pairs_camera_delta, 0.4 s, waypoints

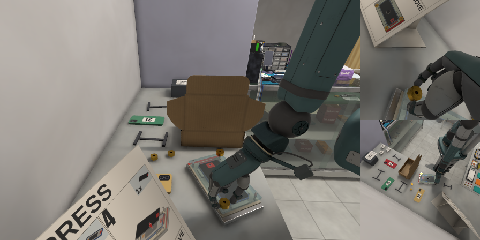R 106 193 473, -1 87 49, -99 7 -14, 15, tips 11 25 124, 19 67 125, 6 44 70. Base. Camera 452, 1 -87 -49

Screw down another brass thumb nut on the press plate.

position x=+0 y=+0 z=+0 grip=-15 thumb thumb_x=-7 thumb_y=+13 thumb_z=+0 index index_x=+8 index_y=-13 index_z=-1 middle middle_x=+0 middle_y=+0 middle_z=-1 | base forward=+0 left=+0 turn_left=+0.0
